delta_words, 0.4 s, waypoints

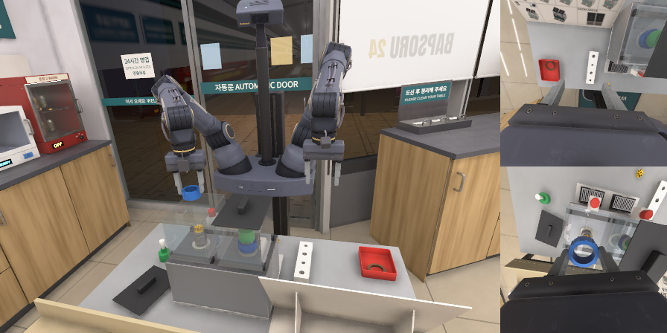R -210 370 771, 0 100 0, 100 0 2, 56. L 191 358 754, -1 100 0, -96 -1 27, 72. Base. Camera 1460, -3 37 93, 100 7 0

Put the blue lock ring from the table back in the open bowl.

R right 12 down 90 near 22 ccw 12 close 14 B500500500
